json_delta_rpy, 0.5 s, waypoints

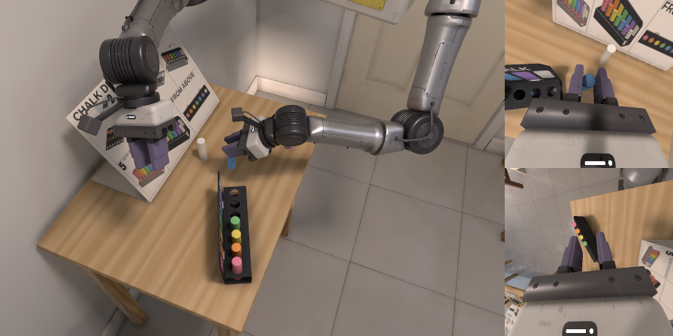R 778 -52 331, 38 37 -85, 27 -92 -28, 26. L 546 -55 135, 35 -75 -56, -91 -42 -1, 20. Base. Camera 1025 329 867, -50 -33 -80, -55 83 0

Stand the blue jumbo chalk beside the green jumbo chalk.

{"right": {"position": {"x": 0.0, "y": 0.1, "z": 0.0}}, "left": {"position": {"x": 105.3, "y": 84.4, "z": 4.8}, "rotation": {"roll": -0.2, "pitch": 0.2, "yaw": 11.9}, "grip": 0.15}, "base": {"forward": 0.0, "left": -0.1, "turn_left": 0.0}}
